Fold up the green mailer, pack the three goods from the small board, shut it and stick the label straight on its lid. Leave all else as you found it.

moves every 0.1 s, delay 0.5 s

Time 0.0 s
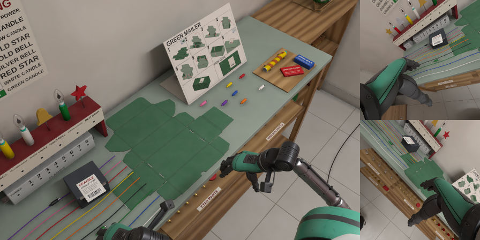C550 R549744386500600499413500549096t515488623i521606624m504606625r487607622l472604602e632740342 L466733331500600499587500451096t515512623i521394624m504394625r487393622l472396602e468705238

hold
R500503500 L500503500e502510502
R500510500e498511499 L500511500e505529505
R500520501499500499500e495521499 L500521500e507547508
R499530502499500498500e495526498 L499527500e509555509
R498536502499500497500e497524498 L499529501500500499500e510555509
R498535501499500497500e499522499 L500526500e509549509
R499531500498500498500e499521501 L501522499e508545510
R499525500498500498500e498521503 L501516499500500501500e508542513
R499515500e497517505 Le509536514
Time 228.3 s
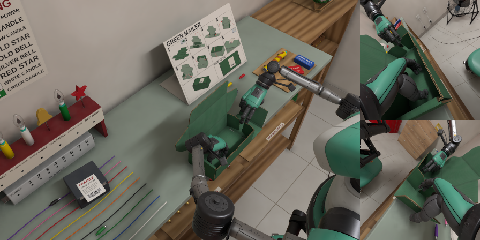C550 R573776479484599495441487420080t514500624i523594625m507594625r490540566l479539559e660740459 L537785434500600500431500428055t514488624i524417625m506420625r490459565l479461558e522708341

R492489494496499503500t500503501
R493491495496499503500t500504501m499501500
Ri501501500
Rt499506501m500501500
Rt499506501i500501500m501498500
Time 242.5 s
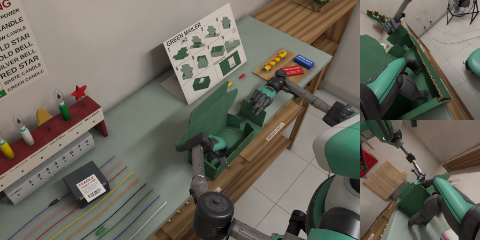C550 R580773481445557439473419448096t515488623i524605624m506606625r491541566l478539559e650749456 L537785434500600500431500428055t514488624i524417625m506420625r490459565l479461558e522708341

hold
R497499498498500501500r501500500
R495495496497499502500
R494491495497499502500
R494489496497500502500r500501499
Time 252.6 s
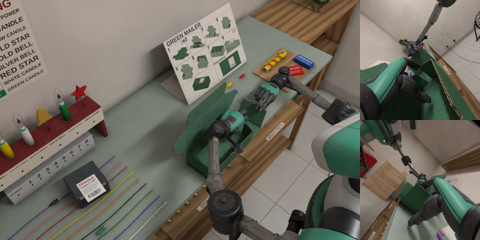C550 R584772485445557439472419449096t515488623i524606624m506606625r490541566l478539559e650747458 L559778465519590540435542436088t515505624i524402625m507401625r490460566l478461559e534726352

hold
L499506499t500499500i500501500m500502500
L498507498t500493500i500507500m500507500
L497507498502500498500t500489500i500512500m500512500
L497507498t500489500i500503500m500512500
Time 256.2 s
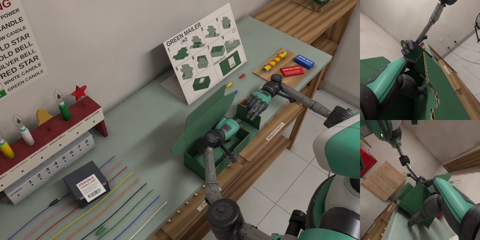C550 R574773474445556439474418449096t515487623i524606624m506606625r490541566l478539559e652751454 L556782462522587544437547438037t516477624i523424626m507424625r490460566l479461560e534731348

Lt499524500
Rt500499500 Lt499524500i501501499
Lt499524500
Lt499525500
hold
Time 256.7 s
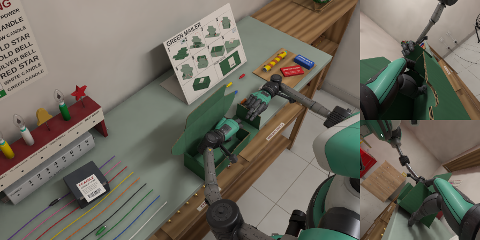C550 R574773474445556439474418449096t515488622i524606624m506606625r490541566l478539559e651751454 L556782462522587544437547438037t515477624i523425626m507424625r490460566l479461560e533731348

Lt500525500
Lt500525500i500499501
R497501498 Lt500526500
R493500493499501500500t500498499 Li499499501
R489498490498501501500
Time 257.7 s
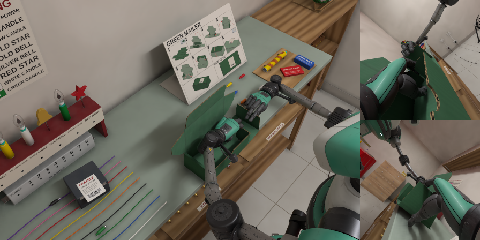C550 R572773472444556439473418450096t515486622i524606624m506606625r490541566l478539559e652752453 L556781462522587544436547439041t515480624i524424626m507425625r490460566l479461560e533731348

R490486491498499501500t500504502r500501500
R489487491498500501500 Lt501521499
R491490492498500502500t499505501e502501499 Lt501519500
R495495495t499505501 Lt501518500i500500501
Lt501517500
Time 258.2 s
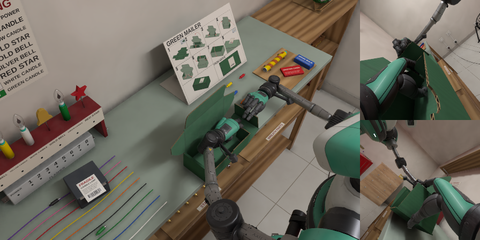C550 R569766468442552437476415453096t515485622i524606624m506606625r490540566l478539559e653754451 L556781462522587544436547438042t515481624i523424626m507425625r490460566l479461560e533731348

Lt502516500
Rt500505502 Lt502514500
Lt502513500
Lt502511500
Lt502510500i501500500
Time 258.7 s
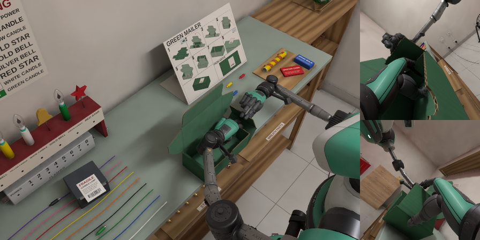C550 R565761465442549435478414454096t515487622i524606624m506606625r490541566l478539559e653754451 L555782462522587544437547438042t515481623i523425625m507425625r490460566l479461560e533731347

Lt503504502i498508501m497509501
Rt499506502 Lt503504502i498507501m497507502
Lm497507502
Lt502507501i500500501m499507501
Rt500503501 Lt502509501i500499501m499507501
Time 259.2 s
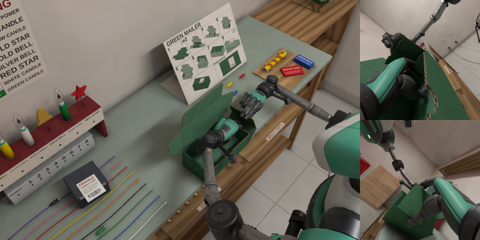C550 R566761465442549435478414454096t515487623i524606624m506606625r490541566l478539559e653754451 L555782462522587544437547439042t516482621i523425626m507425625r490460566l479461560e533731347

Rt500502500 Lt501510501i500500501m499508501
Rt500501500 Lm500509499
hold
L500507500
Li500501500
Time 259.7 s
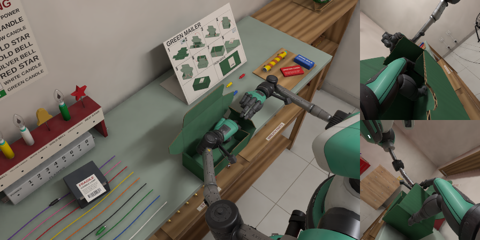C550 R565761465442549435478414454096t515490624i524606624m506606625r490541566l478539559e653754451 L555782461522587544437547438033t516479622i522431627m503431629r490460566l479461560e533731347

Rt500501501 Li499503500
Li499504500
Li499504500
hold
hold
hold
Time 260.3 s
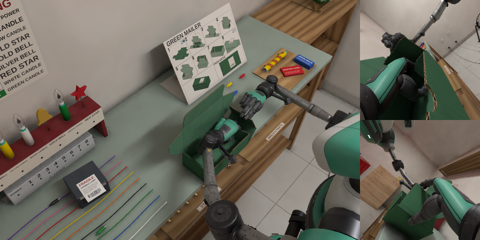C550 R565761465442549435478414454096t515489623i524606624m506606625r490541566l478539559e653754451 L555782461522587544437547438032t516480622i521432628m502434630r490460565l479461560e533731347

L499506500501500498500
R499500500 L499505499503500496500
R497499498 L499505499504501495500
R495497496500501500500 L499504499505501495500
R495496494 Li500502500m500504499
R495496494499501500500 Li499504499m500502499
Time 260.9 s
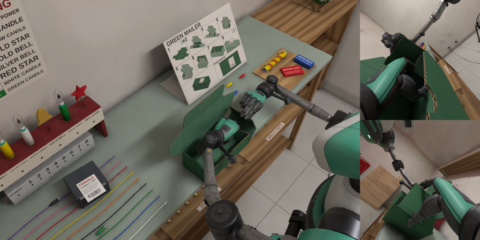C550 R565761465442549435478414454096t515488623i524606624m506606625r490541566l478539559e653754451 L555782461522587544437547438030t516480622i520435628m502434630r490460565l479461560e533732347

R495497494 Li499505499
R495498495499501501500
R495498495499500501500 Lt501510501i500502500
R495498496 Lm500503499
R496499497499500500500t501501500
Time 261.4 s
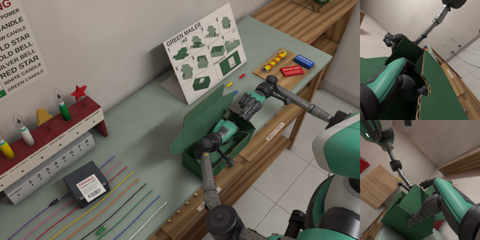C550 R564760463441549436477414454096t515488623i524606624m506606625r490541566l478539559e654755450 L555782461527583549440554442028t516480622i520436628m503438629r490460566l479461560e534735346

Rt501502501 Li500502500
Rt501503501 Li500503499
Li500504499
Rt501504501
R498500499 Li499503500m500501500
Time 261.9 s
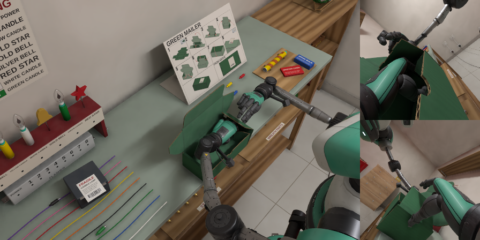C550 R562758460440548436478413456096t515487623i524606624m506606625r490541566l478539559e654756449 L555782461527583549440555442026t516481621i519440627m502438628r490460566l479461560e534735346

R497500497t501504501
R496500496
R496500495
R499502499t501503501 Li500503499
R507504508500500500500t500502500 Li500504499
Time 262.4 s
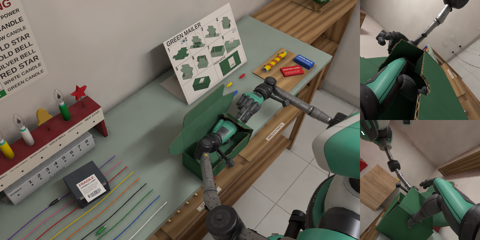C550 R561758460440548436477413456096t515487622i524606624m506606625r490541566l478539559e654756449 L555782461528582549440555442025t516481621i519442627m502439628r490460565l479461560e534736346

R514506515t500500499
R518507519501500499500t500498499 Li500504499m500502499
R519507521 Li500505499m500504499
R519505522502500499500e504490508 Lm500506499
R520504522t500502502e504489509
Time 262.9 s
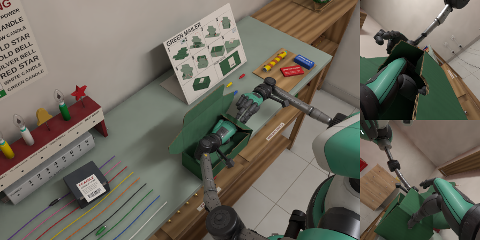C550 R561758459440549436477413455096t515486621i524606624m506606625r490541566l478539559e654756449 L555782461528582550440555442024t515481621i519444627m503440629r490460565l479461560e534736345

R521503523501500498500t500503502
R516502518501500499500t500503502
R508501510 Li500504499
Li500505498
Li500506498
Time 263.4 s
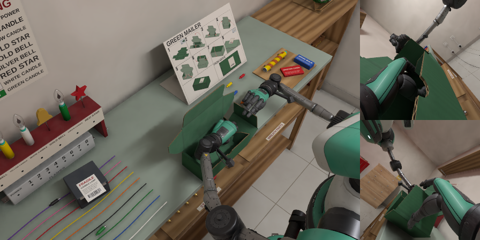C550 R569761468441550437476414454096t515484620i524606624m506606625r490541566l478539559e655753451 L555782461528582549440555442024t515481622i519444627m502439629r490460565l479461560e534736346

hold
hold
hold
hold
hold
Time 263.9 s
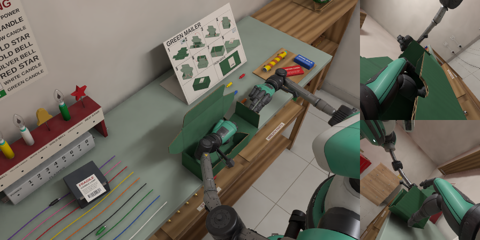C550 R576762475441552438475415453096t515488623i524606624m506606625r490541566l478539559e656750454 L555781461528582550440555442023t515481622i519445627m502441629r490461565l479461560e534736346

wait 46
Lt501507501i500504499m500503499r500499501
Lt500502501i500501500m500501500
Lt500501500i500499500m500499500r499500500
Lt500502500m500499500r499500500
Lt500504500i499498499m500498499r500501500
Lt500506501i499494501m499498500r501500500
Lt501512502i500490499m500493498r500499501
Lt501522503i501480498m502485497
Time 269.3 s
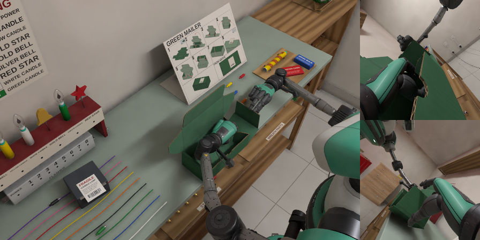C550 R575762475441552438475415453096t515488623i524606624m506606625r490541566l478539559e656750454 L555782461528582550440555442023t515481622i519445627m502440629r490461565l479461560e534736345

Lt502526503i503470495m502483497
Lt501531501i504473495m503484499r500499501
Lt502533498i505484498m503491499
Lt502534496i503499501
Lt503535494i501505503m502499499
